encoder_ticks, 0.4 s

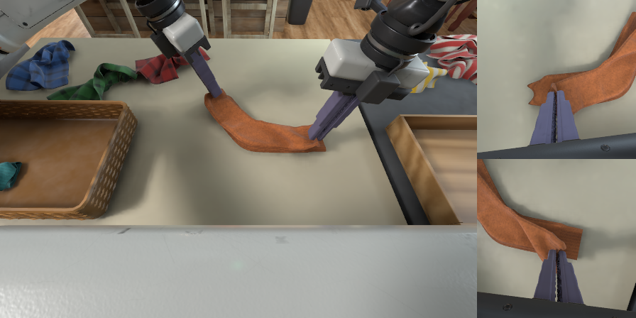R joints 116 51 -106 120 -70 78 -114, 379 -161 836, 0 16 -99, -1 -99 -16, 4. L joints 86 31 -73 92 93 -86 5, 506 57 837, 7 -34 -94, -83 -54 14, 4. Torso joints 193. Base. Head 0 60. Camera 137 0 1145, 50 0 -87, 0 -100 0
3372,2627,842,3415,1255,2931,756,4,3025,2403,1218,3094,3110,1072,2101,4,193,0,0,2048,2048,2730

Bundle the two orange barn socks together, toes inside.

3365,2625,839,3413,1247,2926,755,0,3020,2402,1216,3093,3105,1077,2099,5,193,0,0,2048,2047,2729
